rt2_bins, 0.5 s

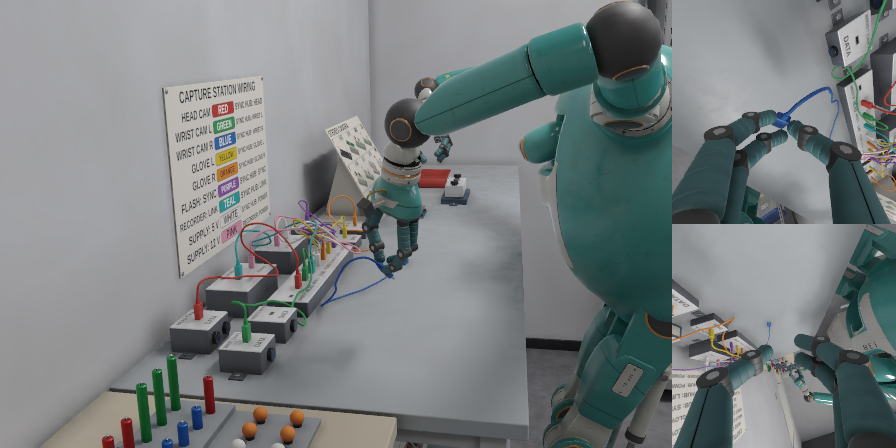R 415 -308 1005, -12 74 -67, -97 7 25, 23, tips 0 -21 145, 12 19 147, -12 19 147. L 413 426 948, 20 -23 -95, 80 -52 30, 4, tips 0 12 146, 12 -16 147, -12 -3 145. Base. Camera 229 1506 1275, 23 -94 -24, -97 -23 -3

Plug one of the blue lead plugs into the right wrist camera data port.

0 128 128 128 128 128 128 209 128 128 128 128 128 128 128 128 128 154 126 128 158 96 97 255 128 128 128 128 129 128 128 127 128 128 128 128
